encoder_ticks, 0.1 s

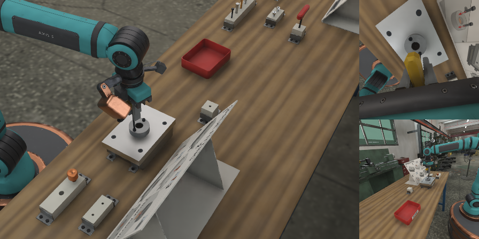R joints -38 -7 103 0 84 123, 470 324 149, 0 0 -100, 100 9 0, 17. Camera 1228 -81 1041, -55 41 -73, 58 82 2
1611,1965,3222,2046,3004,3448,17

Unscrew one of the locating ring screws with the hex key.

1611,1963,3226,2046,3002,3113,1
